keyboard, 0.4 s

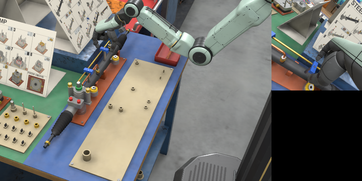R -96 978 1355, -1 100 1, -94 -2 34, 34, tips 20 20 149, 20 93 150, 8 52 83, -13 49 74. Camera 2034, 3 68 74, 100 -5 0

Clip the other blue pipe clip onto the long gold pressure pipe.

> d47 r30 s3 z5 middle 0 0 3 ring 0 -1 2
